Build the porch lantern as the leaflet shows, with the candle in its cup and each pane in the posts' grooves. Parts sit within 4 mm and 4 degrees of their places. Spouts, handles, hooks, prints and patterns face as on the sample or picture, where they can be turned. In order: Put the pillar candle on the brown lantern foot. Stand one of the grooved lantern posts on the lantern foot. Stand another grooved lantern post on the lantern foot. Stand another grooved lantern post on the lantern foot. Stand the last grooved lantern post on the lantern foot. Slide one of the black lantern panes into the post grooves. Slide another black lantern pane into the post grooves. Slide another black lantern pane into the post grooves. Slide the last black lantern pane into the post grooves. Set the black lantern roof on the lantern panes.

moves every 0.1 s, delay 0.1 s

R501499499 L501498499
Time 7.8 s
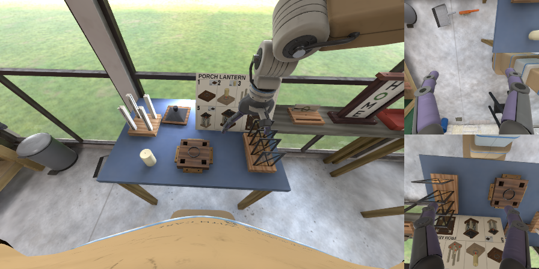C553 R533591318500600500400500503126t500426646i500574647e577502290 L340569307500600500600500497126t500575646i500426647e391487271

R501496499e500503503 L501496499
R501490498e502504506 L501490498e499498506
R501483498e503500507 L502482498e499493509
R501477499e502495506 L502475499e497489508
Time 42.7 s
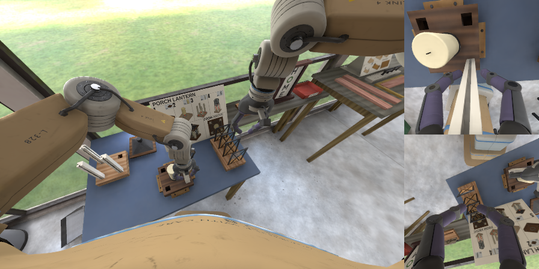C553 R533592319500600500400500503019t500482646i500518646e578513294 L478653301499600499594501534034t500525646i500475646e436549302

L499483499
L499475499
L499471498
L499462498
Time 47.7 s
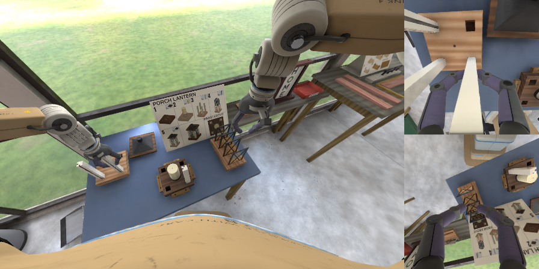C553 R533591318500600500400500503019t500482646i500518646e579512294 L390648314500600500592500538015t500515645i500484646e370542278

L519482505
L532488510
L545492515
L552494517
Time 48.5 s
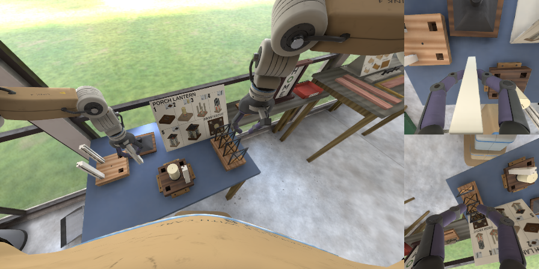C553 R533591318500600500400500503019t500482646i500518646e579512294 L418641324500600499592500538015t500515645i500484646e387541292

L556497503
L557497499
L557497496
L556498494
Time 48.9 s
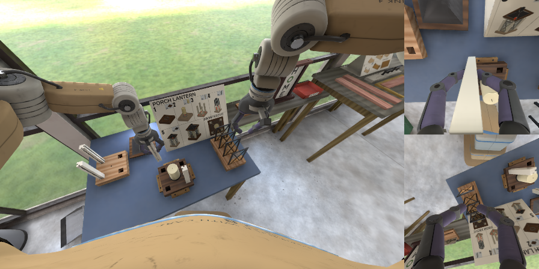C553 R533591318500600500400500503019t500482646i500518646e579512294 L445640326500600499592501538015t500515645i500484646e409543302

L550500494
L542501494
L529502496
L519504497
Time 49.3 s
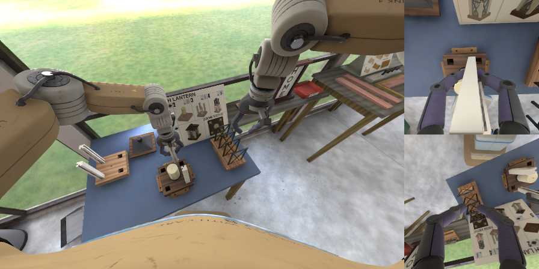C553 R533591318500600500400500503019t500482646i500518646e578512294 L463641324500600499592501538015t500515645i500484646e421545303

L509505498
L503504499
L500502499
hold
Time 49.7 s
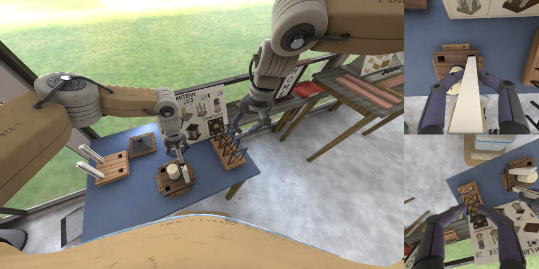C553 R533591318500600500400500503019t500482646i500518646e578512294 L468643324500600499592500538015t500515645i500484646e426547303

hold
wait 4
L498499499
hold
hold
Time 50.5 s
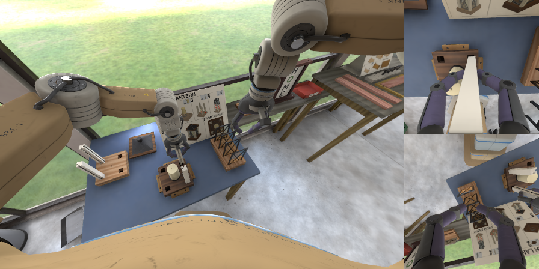C553 R533591318500600500400500503019t500482646i500518646e578512294 L468643324500600500592500538015t500515645i500484646e426547303

L499498498
hold
L500498498500500501500
L500500499
L500502499500502502500
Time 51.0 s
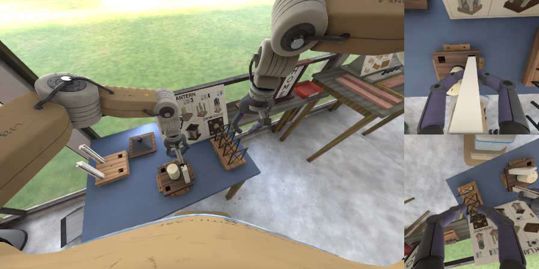C553 R533591318500600500400500503019t500482646i500518646e579512294 L468643324499600500592501538015t500515645i500484646e426547303

L500503498
L500503498500502501500
L499503498
L499504498
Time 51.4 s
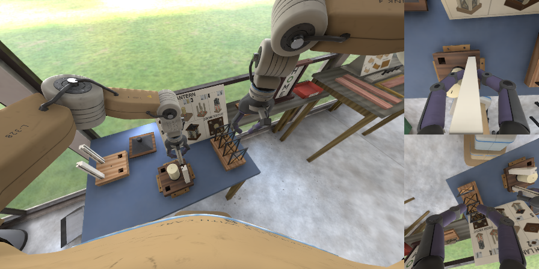C553 R533591318500600500400500503019t500482646i500518646e578512294 L468645324497600499593503535015t500515645i500484646e428548303

L500506499
L500508499
L500508499
L499508498
